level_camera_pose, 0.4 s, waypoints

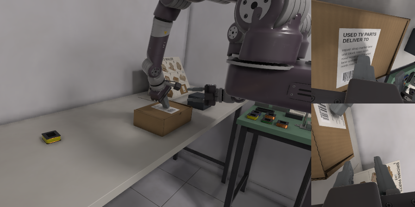R 186 244 951, -92 13 36, -11 -99 9, 40. L 68 286 886, 34 82 47, 50 -58 65, 0. Base. Camera 379, 2 30 95, 100 -7 0
R547561488408513536489401509040 L517572471534582547550442565000 B500500500

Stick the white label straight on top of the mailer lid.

R553554507408514536489401509040 L523570467534582547550442565000
